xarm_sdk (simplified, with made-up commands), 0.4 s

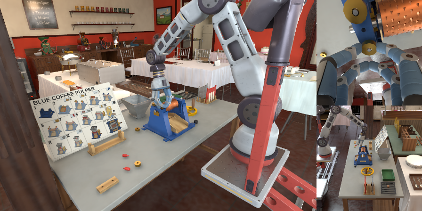R 736 56 178, -25 7 -96, -24 -97 0, 19, tips 18 -17 147, 18 18 146, -18 4 142, -18 -6 142. Base. Camera 107 699 550, 67 -64 -38, -70 -71 -3
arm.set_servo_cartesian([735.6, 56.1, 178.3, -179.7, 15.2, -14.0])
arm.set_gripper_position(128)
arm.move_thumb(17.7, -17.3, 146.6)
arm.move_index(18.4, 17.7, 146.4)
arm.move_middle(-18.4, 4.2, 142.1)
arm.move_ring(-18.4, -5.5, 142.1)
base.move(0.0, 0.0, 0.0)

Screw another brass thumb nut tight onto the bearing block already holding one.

arm.set_servo_cartesian([736.0, 58.3, 178.3, -179.7, 15.4, -24.2])
arm.set_gripper_position(28)
arm.move_thumb(18.7, 11.8, 131.4)
arm.move_index(18.4, -22.2, 123.4)
arm.move_middle(-18.4, -22.3, 124.6)
arm.move_ring(-18.4, 20.5, 126.0)
base.move(0.0, 0.1, 0.0)
